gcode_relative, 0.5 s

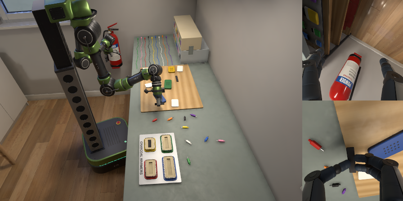R 396 -441 920, 10 0 -99, 42 91 4, 6, tips 0 -12 129, 12 11 131, -12 11 131. L 282 428 865, 33 34 -88, -94 6 -33, 126, tips 0 75 145, 12 -74 147, -12 -74 147. Base. Camera 21 -1331 1813, 25 70 -67, 92 -38 -6

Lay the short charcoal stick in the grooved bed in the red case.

T1 G91 G1 X44.5 Y-101.6 Z28.3 A16.6 B-24.9 C-49.7 S0.0
T1 M100 (thumb) 0.0 1.9 -1.9
T1 M100 (index) 0.0 -2.0 -1.0
T1 M100 (middle) 0.0 -1.2 -1.9
